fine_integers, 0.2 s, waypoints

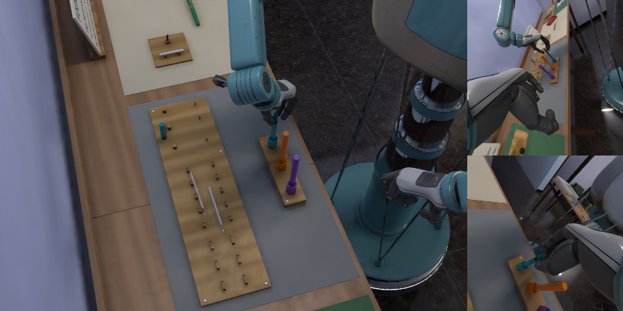R 339 -251 125, 0 0 -100, -99 13 0, 16, tips 15 31 124, 21 62 126, 5 63 125. L 421 99 206, 0 0 -100, 0 100 0, 29, tips 16 -17 107, 16 -77 108, 6 -44 75. Base. Camera 1018 160 1097, -45 -35 -82, -62 79 0
33929,-25058,12477,20734,-23597,-27,1619,1502,3127,12421,2147,6235,12561,457,6258,12532,42121,9941,20588,42,31373,-10,2864,1573,-1664,10698,1620,-7677,10767,623,-4379,7453,0,0,0

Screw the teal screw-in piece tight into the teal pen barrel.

33941,-25049,12577,20688,-23752,-20,599,1502,3627,12421,2147,5635,12561,457,5758,12532,42107,9907,20581,44,31372,-8,2915,1544,-1585,10652,1642,-7655,10768,627,-4405,7400,4,13,5
